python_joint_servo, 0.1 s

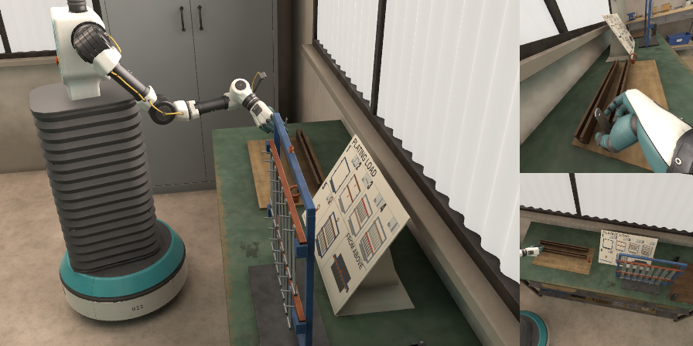R joints 35 2 62 -53 -68 133, 645 -380 856, 72 -23 -66, -30 -96 1, 23, tips 15 21 124, 15 73 126, 6 44 74, -10 40 66, -21 39 59. Torso joints 315. Base. Camera -110 -2024 1681, 32 81 -49, 92 -38 -3
arm.servo_j([0.610, 0.027, 1.074, -0.927, -1.186, 2.326])
arm.gripper.move(0.023)
arm.move_thumb(0.015, 0.021, 0.124)
arm.move_index(0.015, 0.073, 0.126)
arm.move_middle(0.006, 0.044, 0.074)
arm.move_ring(-0.010, 0.040, 0.066)
arm.move_little(-0.021, 0.039, 0.059)
torso.move(0.315)
base.move(0.000, 0.000, 0.000)

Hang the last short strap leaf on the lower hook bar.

arm.servo_j([0.607, 0.030, 1.075, -0.935, -1.179, 2.334])
arm.gripper.move(0.012)
arm.move_thumb(0.015, 0.025, 0.123)
arm.move_index(0.015, 0.068, 0.125)
arm.move_middle(0.006, 0.043, 0.074)
arm.move_little(-0.021, 0.040, 0.059)
